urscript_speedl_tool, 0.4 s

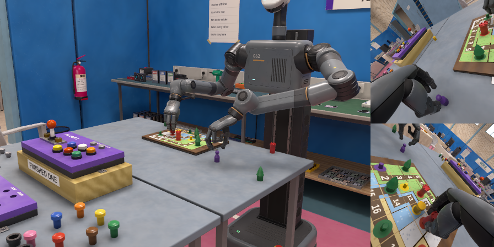R -63 455 1693, -5 100 -2, -30 -4 -95, 15, tips 17 30 123, 25 62 124, 6 62 125, -14 43 56. L 132 442 1352, -3 100 0, 98 3 18, 30, tips 17 -23 124, 26 -69 125, 6 -70 124, -13 -40 66. Base. Camera 511, 0 25 97, 100 0 0

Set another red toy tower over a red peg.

speedl(in_tool([0.002, -0.001, 0.029, 0.00, 0.00, 0.00]), a=5) # right
rq_move(254) # right
set_thumb([0.000, 0.000, 0.000]) # right
set_index([0.000, 0.000, 0.000]) # right
set_middle([0.000, 0.000, 0.000]) # right
set_ring([0.000, 0.000, 0.000]) # right
speedl(in_tool([0.000, 0.000, 0.000, 0.00, 0.00, 0.00]), a=5) # left
rq_move(175) # left
set_thumb([0.000, 0.000, 0.000]) # left
set_index([0.000, 0.000, 0.000]) # left
set_middle([0.000, 0.000, 0.000]) # left
set_ring([0.000, 0.000, 0.000]) # left
set_base([0.000, 0.000, 0.000])
